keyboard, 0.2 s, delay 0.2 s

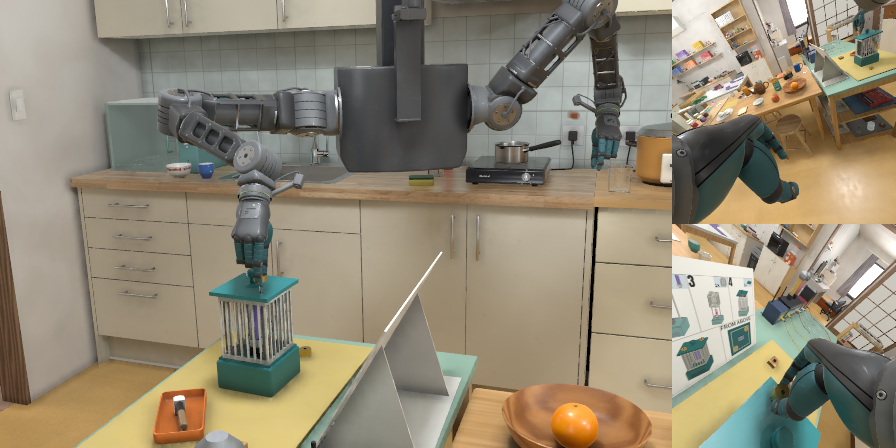R -156 396 1266, 1 100 1, -11 1 -99, 10, tips 16 29 125, 15 64 126, 7 45 63, -10 43 56. L 707 313 1916, -17 98 1, 9 0 100, 23, tips 15 -20 124, 15 -73 125, 7 -43 74, -10 -40 66. Base. Camera 644, -1 23 97, 100 3 0

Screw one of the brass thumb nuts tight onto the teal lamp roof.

R> f1 x10
